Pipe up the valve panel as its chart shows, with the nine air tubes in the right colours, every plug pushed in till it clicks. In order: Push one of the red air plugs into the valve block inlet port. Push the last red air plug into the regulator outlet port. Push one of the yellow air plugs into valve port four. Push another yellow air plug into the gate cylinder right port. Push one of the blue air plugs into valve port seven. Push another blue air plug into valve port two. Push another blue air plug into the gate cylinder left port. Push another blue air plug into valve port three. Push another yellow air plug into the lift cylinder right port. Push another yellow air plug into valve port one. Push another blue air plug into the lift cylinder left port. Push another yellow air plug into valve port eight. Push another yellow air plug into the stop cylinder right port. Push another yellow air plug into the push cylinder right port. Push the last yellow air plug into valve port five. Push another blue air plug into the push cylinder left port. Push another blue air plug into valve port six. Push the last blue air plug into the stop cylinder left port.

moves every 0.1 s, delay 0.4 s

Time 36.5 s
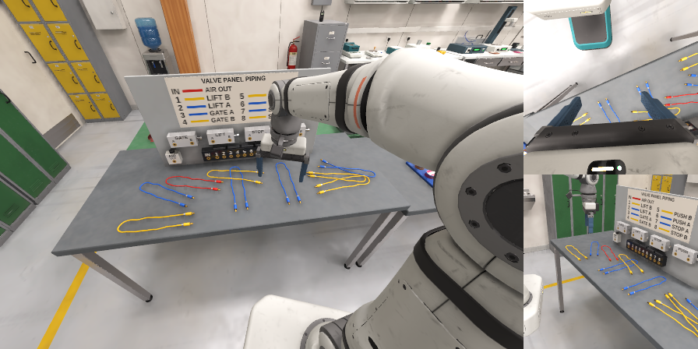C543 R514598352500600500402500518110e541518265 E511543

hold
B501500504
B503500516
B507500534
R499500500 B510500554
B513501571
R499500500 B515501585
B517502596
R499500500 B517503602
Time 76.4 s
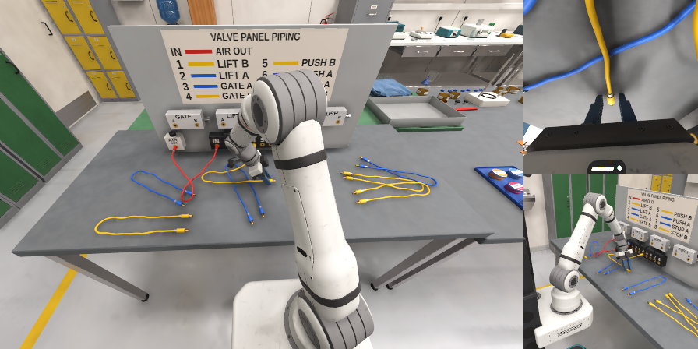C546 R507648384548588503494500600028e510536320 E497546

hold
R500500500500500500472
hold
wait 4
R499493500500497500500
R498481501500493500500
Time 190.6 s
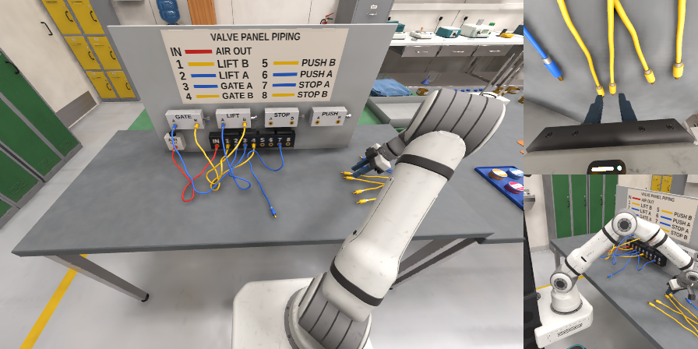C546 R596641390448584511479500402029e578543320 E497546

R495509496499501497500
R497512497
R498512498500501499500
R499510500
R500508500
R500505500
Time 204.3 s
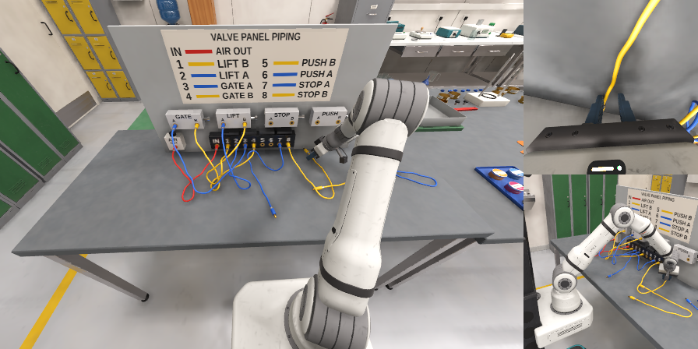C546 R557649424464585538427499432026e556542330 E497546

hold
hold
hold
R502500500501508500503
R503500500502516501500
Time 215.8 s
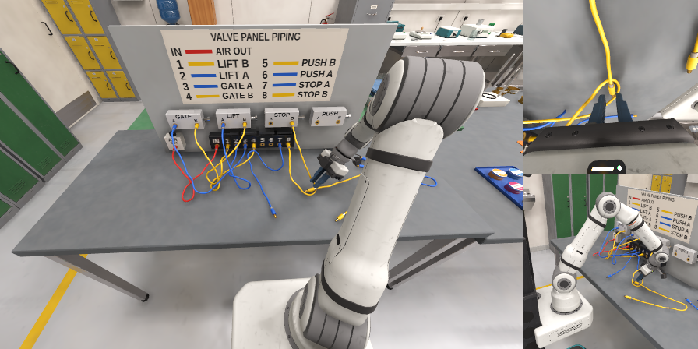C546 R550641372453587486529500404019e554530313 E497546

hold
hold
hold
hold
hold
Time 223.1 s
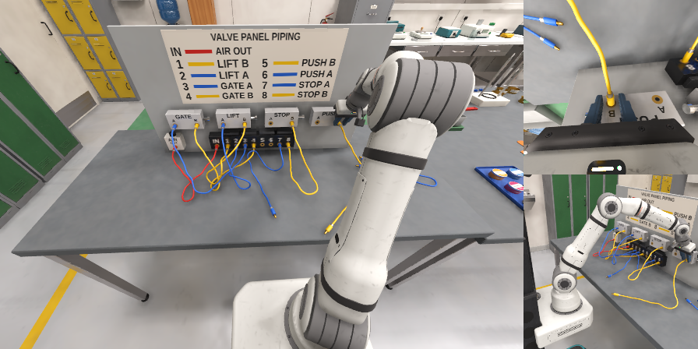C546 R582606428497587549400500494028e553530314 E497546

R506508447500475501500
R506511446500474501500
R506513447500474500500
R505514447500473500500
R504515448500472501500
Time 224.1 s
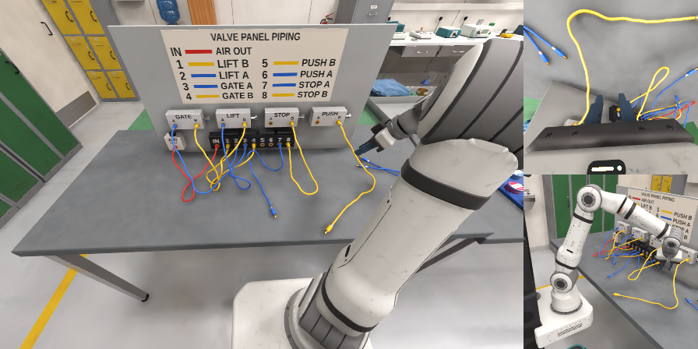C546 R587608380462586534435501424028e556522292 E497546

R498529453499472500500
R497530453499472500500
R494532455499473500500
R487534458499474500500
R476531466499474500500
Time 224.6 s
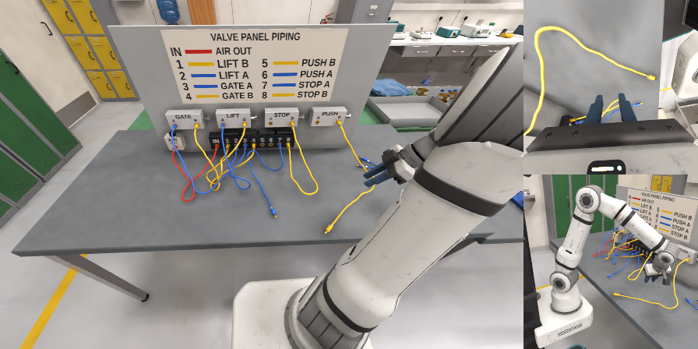C546 R587619355449585512479501402028e560522290 E497546

R465525477499475500500
R459517489500478500500
R458509499500481500500
R463503505499485500500
R471501507499489500500
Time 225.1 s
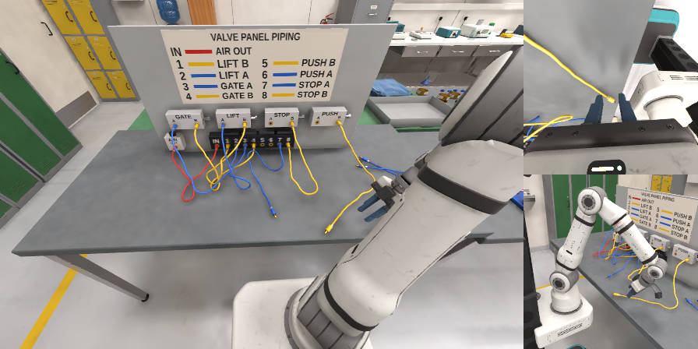C546 R581636332449585486527501404028e562523292 E497546

R481499505500493500500
R492499503
hold
hold
hold
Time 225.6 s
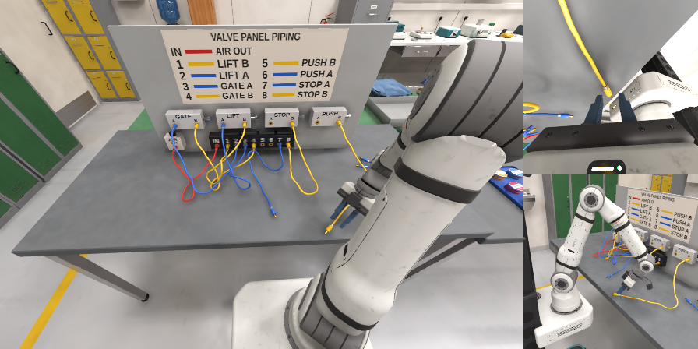C546 R562641331457585470557500418028e554522295 E497546

hold
R498505497500500500505
R496511495
R496515495
R498515497
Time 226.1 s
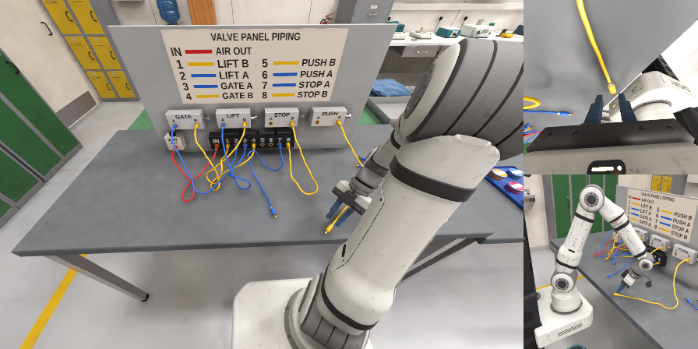C546 R560641332457585469559500419028e553522296 E497546

R499512499
R500508500
R500504500500500500500
hold
hold
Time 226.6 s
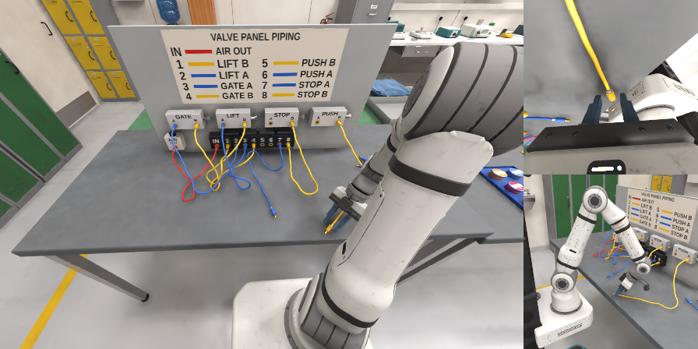C546 R558647330457585469559500419033e555523298 E497546

R500500500
hold
hold
hold
R500500500500500500467
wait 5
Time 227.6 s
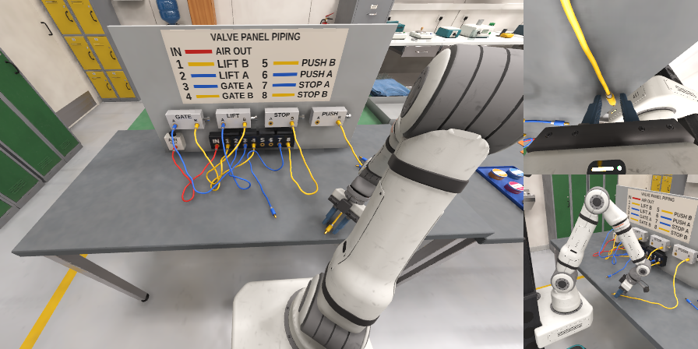C546 R558649330457585469559500419033e556524300 E497546

hold
hold
R499493500500502500500
R498481501500506500500
R494469505500511500500
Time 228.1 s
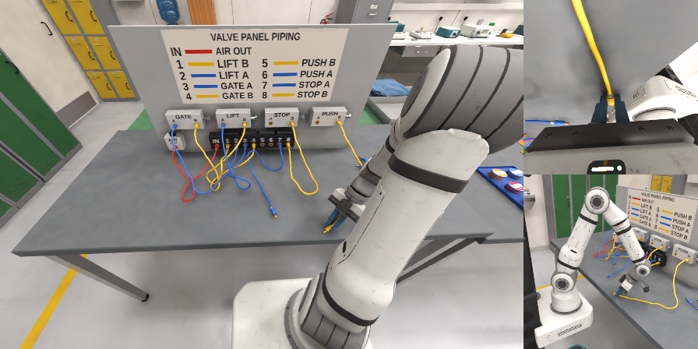C546 R558649330457585469559500419013e556524300 E497546

R487460510500515500500
R480456516500519500500
R475456521500521501500
R473459525500522501500
R472463529500523501500
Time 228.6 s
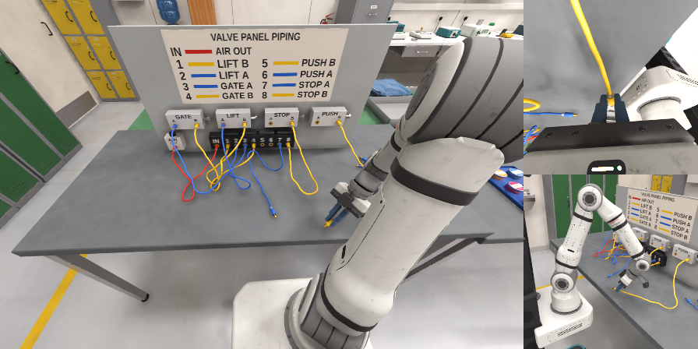C546 R556639332454585474549500413013e552521294 E497546

R472467533500524501500
R472470537500525501500
R472475541500526500500
R472479544500526500500
R474483547501527500500
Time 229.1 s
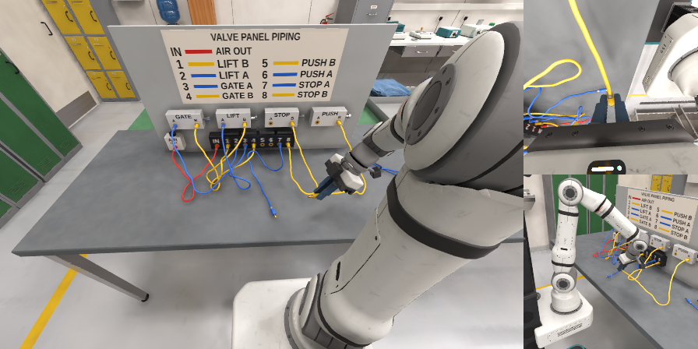C546 R543618344448585494512500401013e542517278 E497546

R476487549501527500500
R478491550501527501500
R479495552501527501500
R480498553500527500500
R480501552500527499500
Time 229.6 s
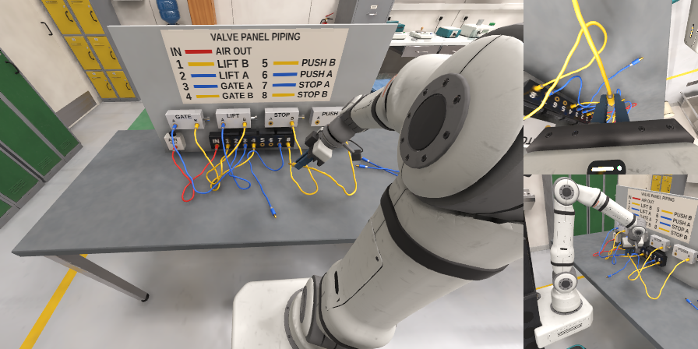C546 R528606367451585518465500406013e538516273 E497546

R479506551501526500500
R479510549501525500500
R478518545501525500500
R477526539501524499500
R477534529501522499500
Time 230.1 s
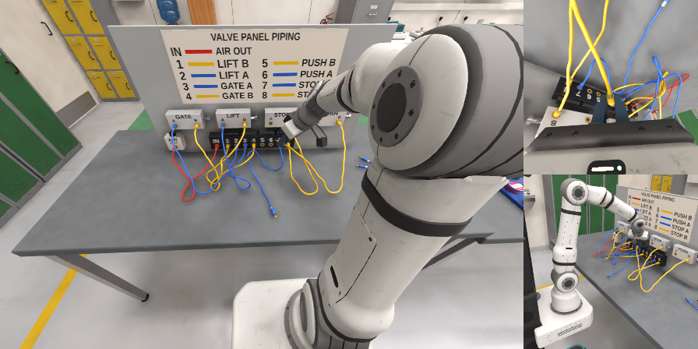C546 R517604393465585539425499433013e537518283 E497546

R479539518501520500500
R483541509501518500500
R488540504500515500500
R492534503500512500500
R497527503500510500500
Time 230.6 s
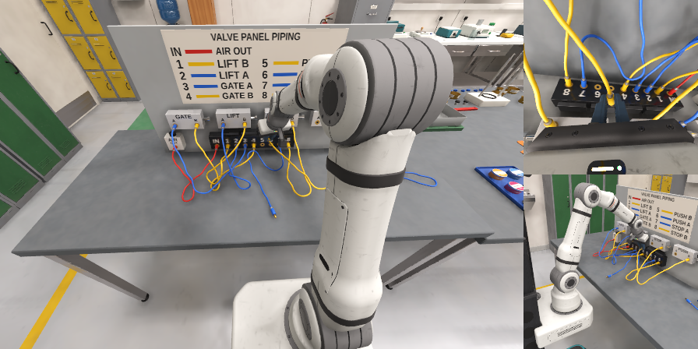C546 R506614412483585549406500467013e530522300 E497546

R499517502500506500500
R500508501500503500500
hold
hold
hold
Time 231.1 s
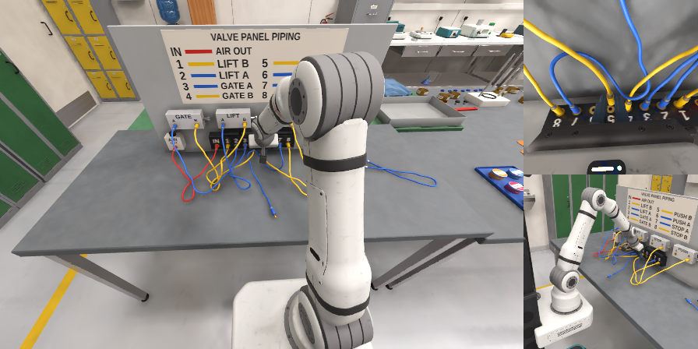C546 R500634415497585552400500494013e523528312 E497546

hold
hold
hold
hold
hold
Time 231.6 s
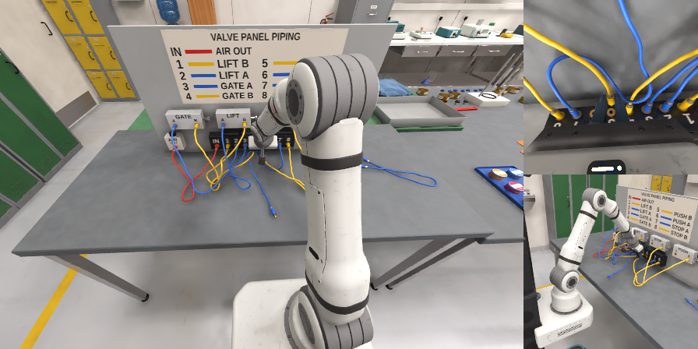C546 R500635415498585553400500495013e523529313 E497546

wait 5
R502497506501501500500
R503496512501502500500
R502497513
R500499510500501500500
R499499509
R500499508
R500500509
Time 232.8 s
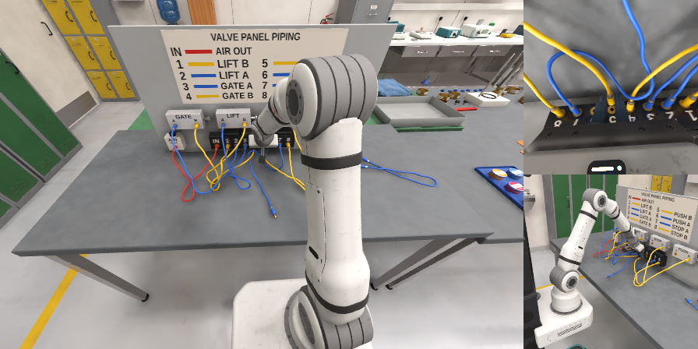C546 R501634418498585553400500496013e523529314 E497546

R500500509
R499500510
R499500510
R500500510
R500500509
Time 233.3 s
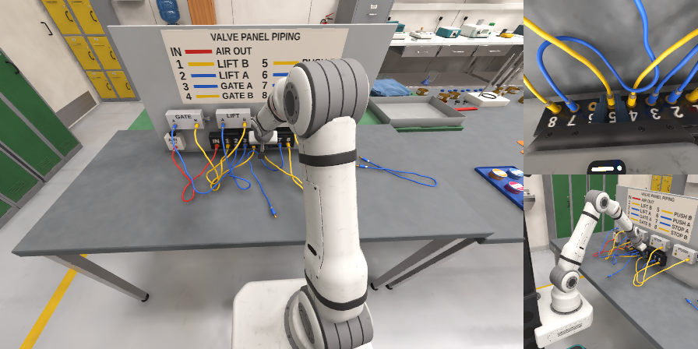C546 R500634422499585553400500497013e522531317 E497546

R500500504
R500500501
R500500500
hold
hold
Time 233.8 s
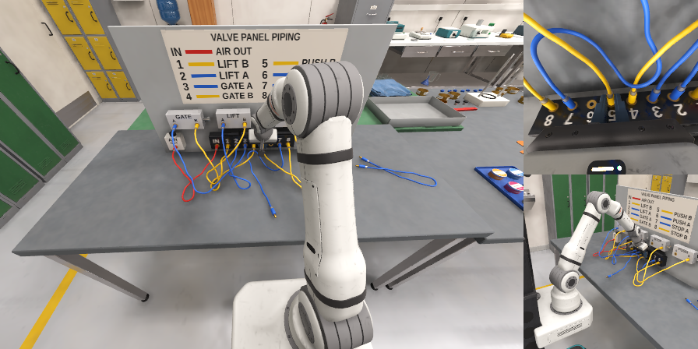C545 R500634425499585552400500497013e522532320 E497546

R500500500500500500516
hold
hold
hold
hold
hold
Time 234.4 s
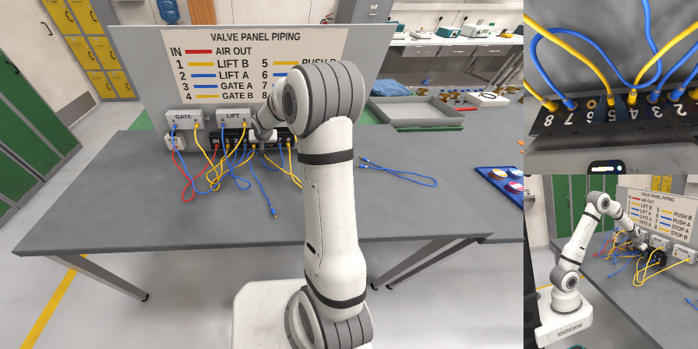C546 R500634425499585553400500497013e522532319 E497546

R501493496
R502481488
R508471478
R516466470500499500500
R524467467500496500500
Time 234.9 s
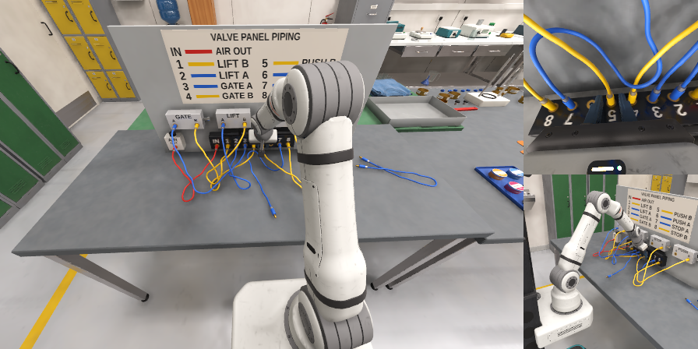C546 R500634424499585553400500497029e522532319 E497546

R528468466500492500500
R531471467500489500500
R534473468500488500500
R537476470499487500500
R541480473499486500500
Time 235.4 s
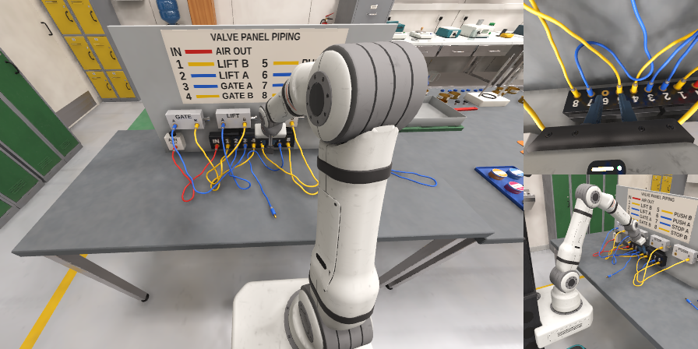C546 R508619411496584554400500493029e527524303 E497546

R545486478500485500500
R548492483500485500500
R550498487500484500500
R552502491500484499500
R553504493500484499500
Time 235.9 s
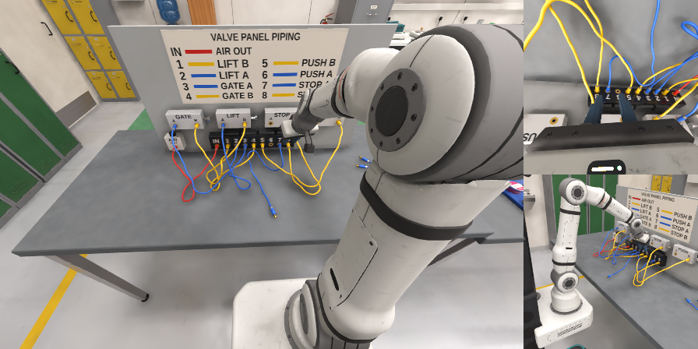C546 R525606397485584552404500472029e536517282 E497546

R553505494499483499500
R553506494499483499500
R552507494500483500500
R552509496500484500500
R552512499500484499500
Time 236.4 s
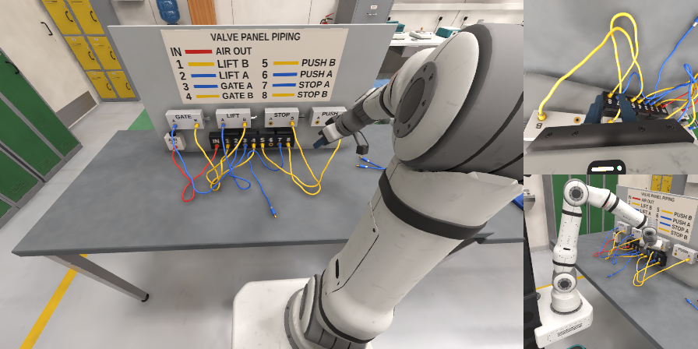C546 R552605390471584546416500446029e542518283 E497546

R550517503500484499500
R548521506500484500500
R546524511500485500500
R543528515500486500500
R538532519500486499500
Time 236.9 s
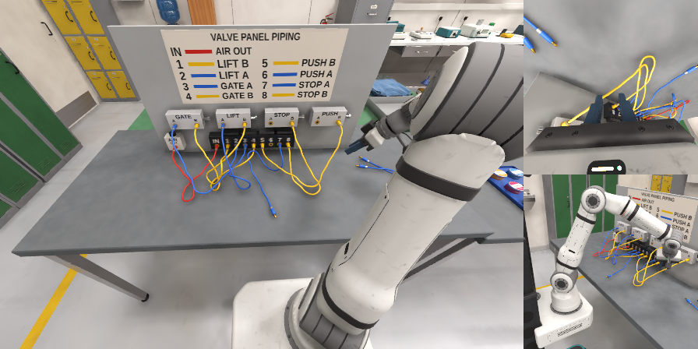C546 R583610388458584533438500421029e556523296 E497546

R535535522500487499500
R530534523500488500500
R525533523500489500500
R519528520500492500500
R514523517500495499500
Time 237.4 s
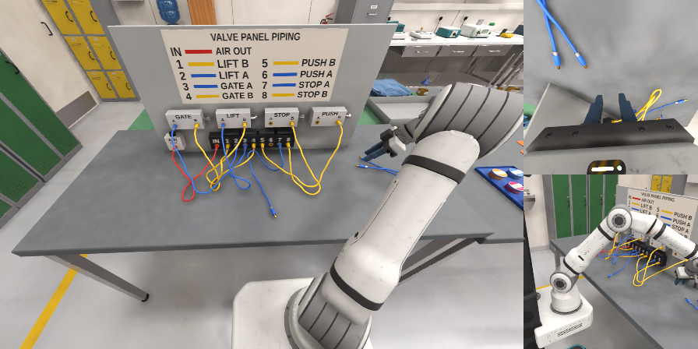C546 R605625395451585520462500407029e577539315 E497546

R508515511501497499500
R503507505
hold
hold
R500499500
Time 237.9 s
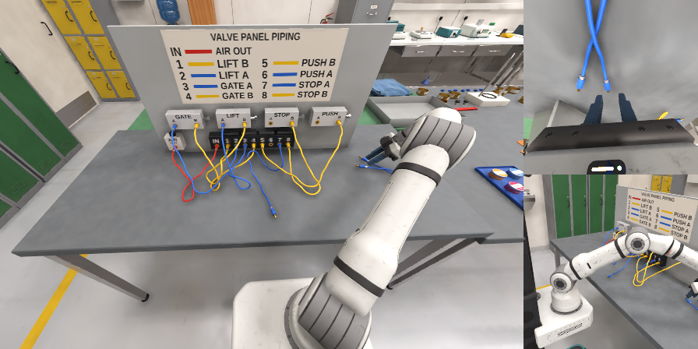C546 R616640406448585512477500403029e589560330 E497546

hold
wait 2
R497505501
R494511502499499500500
R494515502
R496515502
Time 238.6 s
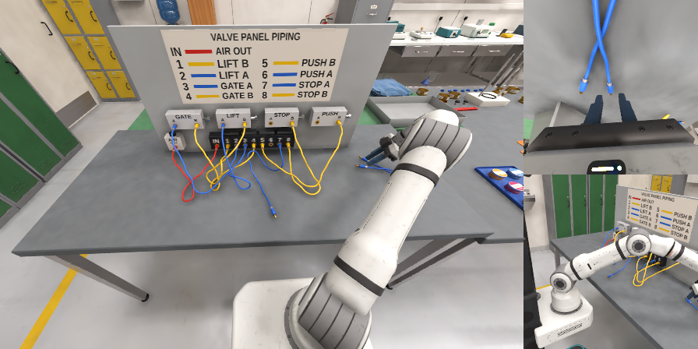C546 R617641406448585512478500402029e590562331 E497546

R499512500
R500509500
R500505499
hold
hold
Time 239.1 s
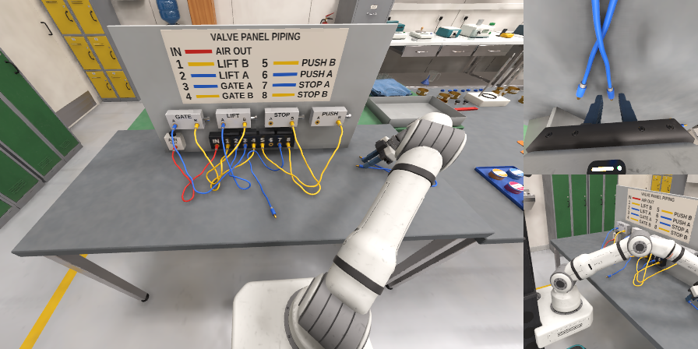C546 R615646407448585511479500402029e590564333 E497546

hold
hold
R500500500500500500471
hold
hold
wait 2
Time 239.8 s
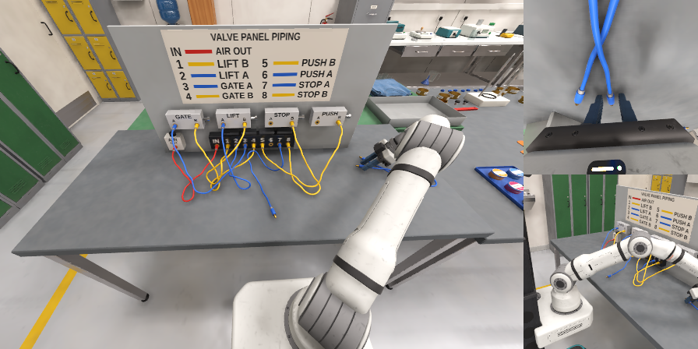C546 R614649407448585511479500402029e590565333 E497546

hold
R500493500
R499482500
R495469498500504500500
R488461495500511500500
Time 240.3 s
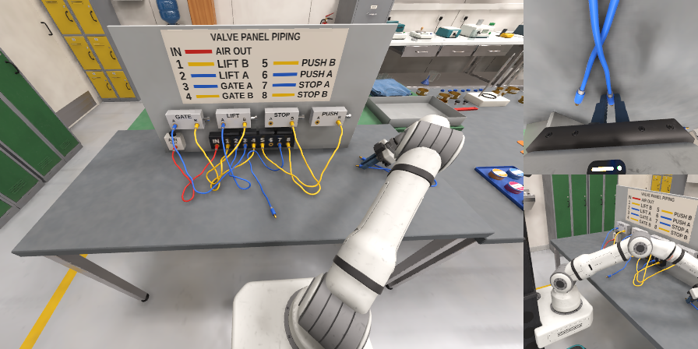C546 R614649407448585511479500402012e590565333 E497546

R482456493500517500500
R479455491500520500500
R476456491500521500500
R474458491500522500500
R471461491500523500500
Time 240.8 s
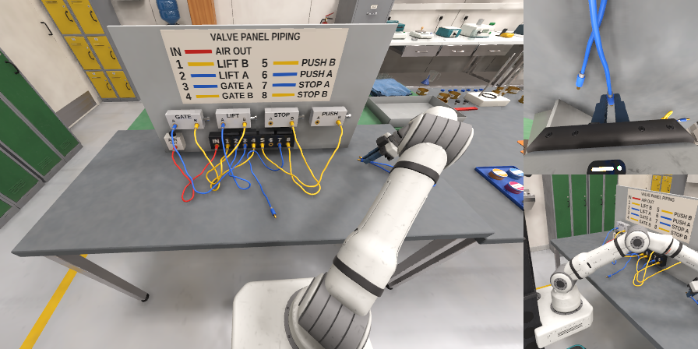C546 R612638406449585515472500404013e587557329 E497546

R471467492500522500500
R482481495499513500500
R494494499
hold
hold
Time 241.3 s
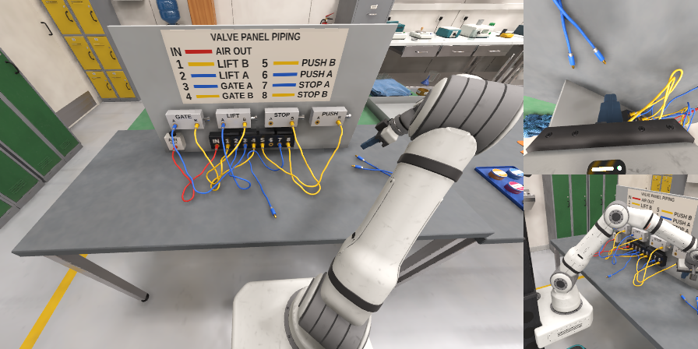C546 R599615402459585534437500423000e570534312 E497546

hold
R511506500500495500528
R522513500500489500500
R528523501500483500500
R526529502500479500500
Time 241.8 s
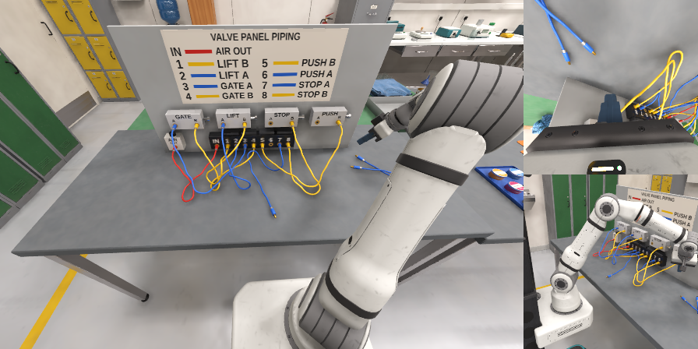C546 R595610401463585538428500431000e565529307 E497546

R520535505500476500500
R515538506500476501500
R510538507501478501500
R507535507501481500500
R504528506500487500500
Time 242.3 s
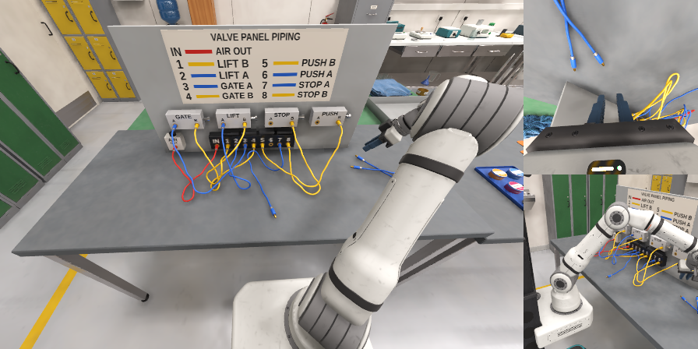C546 R604619401456585528446500416026e575538316 E497546

R502521505500492500500
R501511502
hold
R500499500500500499500
hold
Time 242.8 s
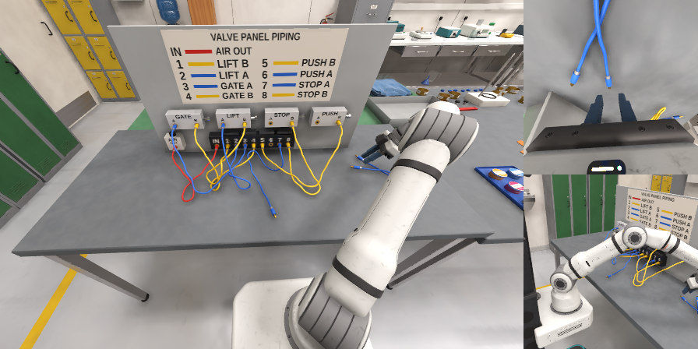C546 R610637404448585510480499402028e586556329 E497546

hold
hold
R496506500500501500500
R493512501500503500500
R494516501500503500500
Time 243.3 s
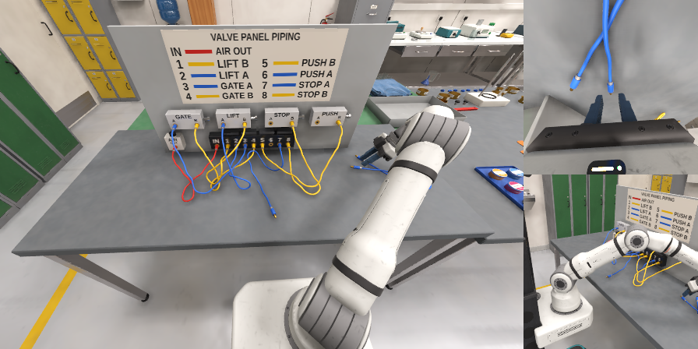C546 R610640405448585509483500401028e587558331 E497546

R497516501500502500500
R499514500
R499510500
hold
R500501500
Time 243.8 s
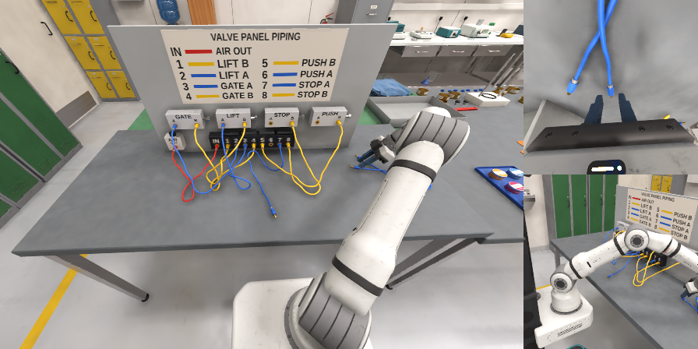C546 R608644406448585510480500402028e586558331 E497546

hold
hold
hold
R500500500500500500472
hold
hold
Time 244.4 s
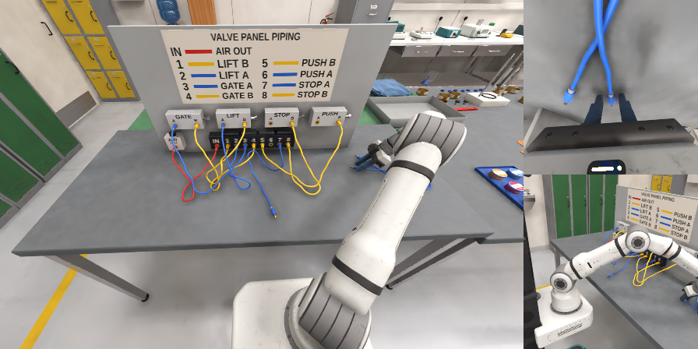C546 R608649406448585511479500402028e587560332 E497546

hold
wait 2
R500492499500501500500
R499479499500503500500
R497465498500508500500
R495454496500514500500
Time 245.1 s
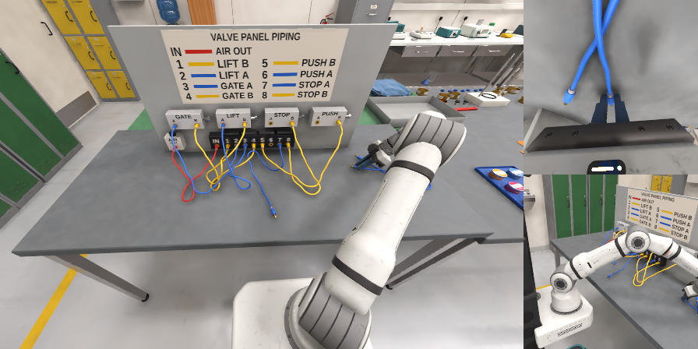C546 R608649406448585511479500402012e587560332 E497546

R492448494500520500500
R487446492500523500500
R481449491500524500500
R474453491500525500500
R466461493500526500500
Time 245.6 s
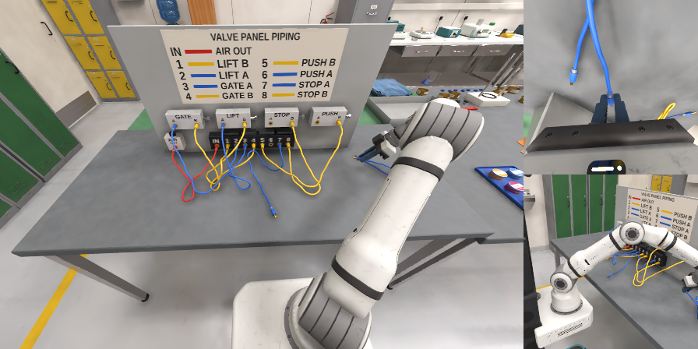C546 R606633405451585519464500407012e583551326 E497546

R459470496500527500500
R454480501500527500500
R450488507500527500500
R450495513500526500500
R451500518500525500500
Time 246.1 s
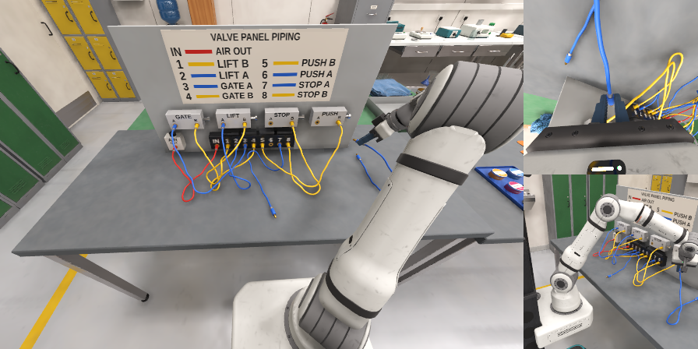C546 R593609401465585539426500433012e566530307 E497546

R456503523500522500500
R464504526500519501500
R477505527500515501500
R490505525500511500500
R498504517500506500500
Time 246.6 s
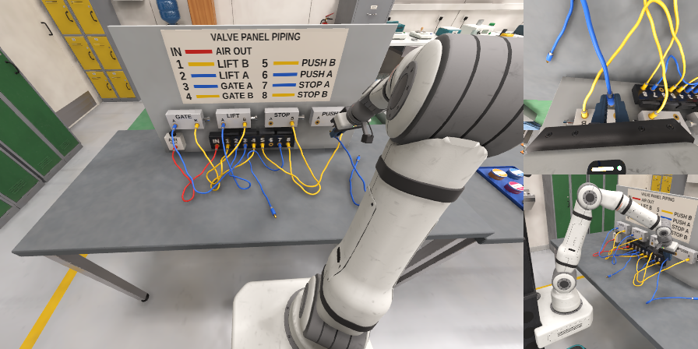C546 R567605407487585551403501474012e547521295 E497546

R500502508
hold
hold
R501499499500501500500
hold
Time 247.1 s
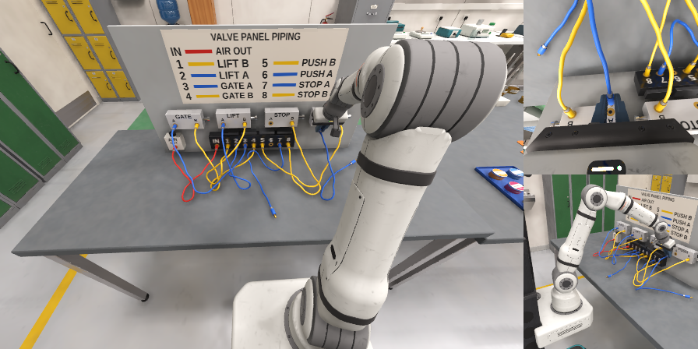C546 R559608418497585552400500494012e543523302 E497546

R500500500
hold
hold
hold
hold
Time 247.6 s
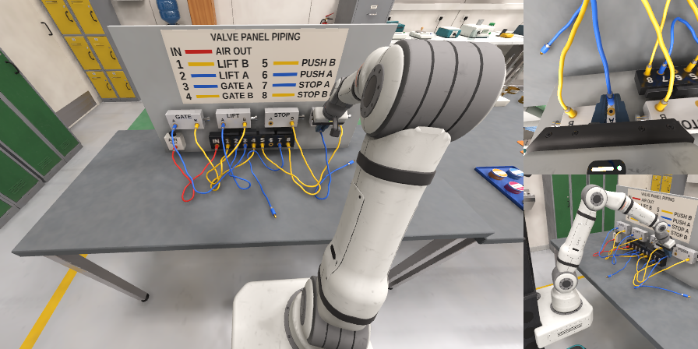C546 R559607418498585553400500495012e543523302 E497546

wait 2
R502498506
R503496513501500500500
R502498514
R500499510
R500499508
R500499509
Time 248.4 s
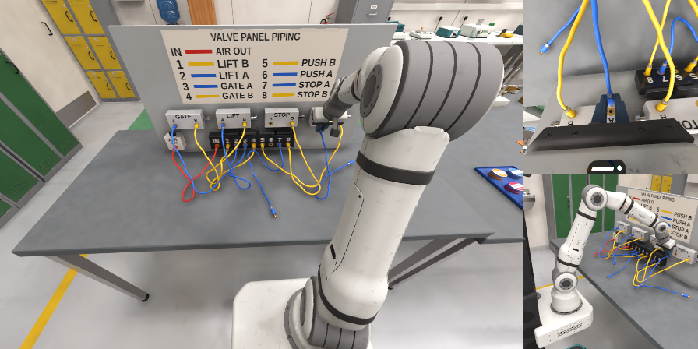C545 R559607419498585553400500495012e543523303 E497546

R500500509
R499500510
R500500510
R500500510
R500500510
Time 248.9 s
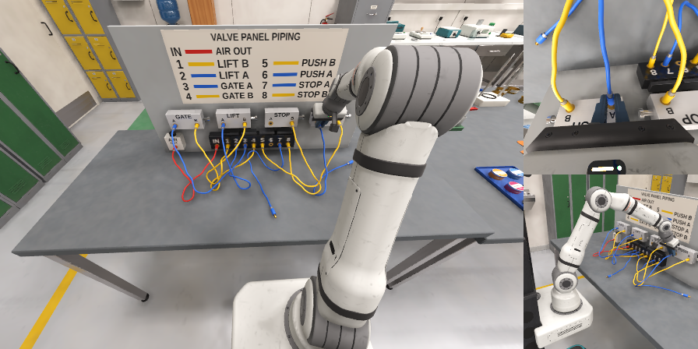C546 R559607425498585553400500495012e544525307 E497546

R500500509
R500500504
R500500501
hold
hold
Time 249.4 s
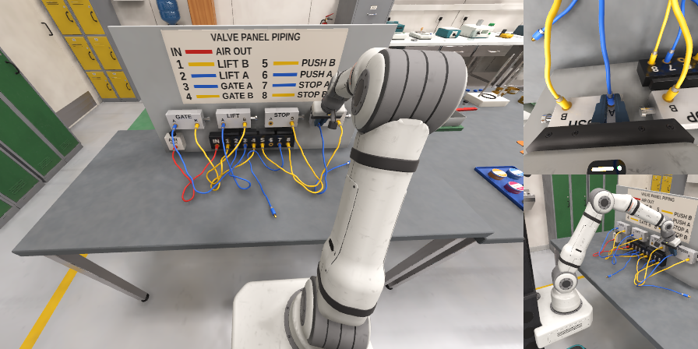C545 R559607428498585552400500495012e544527311 E497546

R500500501500500500526
hold
hold
R500500500
hold
